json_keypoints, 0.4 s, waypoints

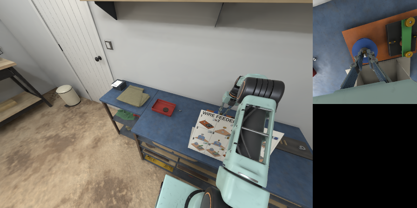R 674 -115 914, 1 0 -100, -3 -100 0, 17. Base. Camera -5 165 1544, 65 26 -71, 37 -93 0
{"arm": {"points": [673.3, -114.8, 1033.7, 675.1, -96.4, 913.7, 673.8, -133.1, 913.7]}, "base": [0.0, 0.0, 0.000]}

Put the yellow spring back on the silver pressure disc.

{"arm": {"points": [672.4, -115.1, 1031.4, 674.5, -88.2, 911.5, 672.7, -142.1, 911.4]}, "base": [0.0, -0.1, 0.000]}
